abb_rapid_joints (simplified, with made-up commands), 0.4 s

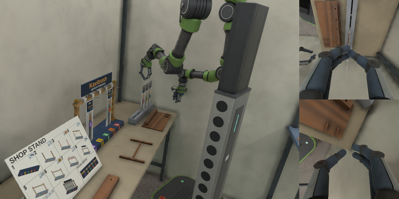R joints 4 -13 94 11 -93 28, 398 -244 150, 38 -17 -91, 75 -52 41, 13, tips 0 -16 146, 12 15 147, -12 15 147. L joints -33 21 81 -31 -78 -128, 577 -37 319, -2 -1 -100, 94 34 -2, 0, tips 0 5 144, 12 -5 146, -12 -6 145. Torso joints 823. Base. Camera -527 1252 794, 58 -73 -36, -75 -65 10
T_ROB_R: MoveAbsJ [4.2,-13.2,94.4,10.9,-92.9,27.6], v10, fine, tool0;
T_ROB_R: g_MoveTo 13.2;
T_ROB_R: Set_thumb [0.0,-15.6,145.7];
T_ROB_R: Set_index [11.5,14.8,146.8];
T_ROB_R: Set_middle [-11.5,14.7,147.0];
T_ROB_L: MoveAbsJ [-32.8,21.4,80.8,-30.7,-77.8,-127.5], v10, fine, tool0;
T_ROB_L: g_MoveTo 0.0;
T_ROB_L: Set_thumb [0.0,4.9,143.8];
T_ROB_L: Set_index [11.5,-5.4,145.5];
T_ROB_L: Set_middle [-11.5,-6.1,145.5];
Set_torso [823.1];
Set_base [0.0,0.0,0.0];

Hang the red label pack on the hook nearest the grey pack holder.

T_ROB_R: g_MoveTo 13.5;
T_ROB_R: Set_thumb [0.0,-15.8,145.7];
T_ROB_R: Set_index [11.5,15.1,146.9];
T_ROB_R: Set_middle [-11.5,14.6,147.0];
T_ROB_L: MoveAbsJ [-33.0,20.6,78.5,-31.5,-74.8,-125.6], v40, fine, tool0;
T_ROB_L: g_MoveTo 16.1;
T_ROB_L: Set_thumb [0.0,17.1,145.8];
T_ROB_L: Set_index [11.5,-15.8,146.6];
T_ROB_L: Set_middle [-11.5,-16.4,146.5];
Set_base [0.0,-0.1,0.0];
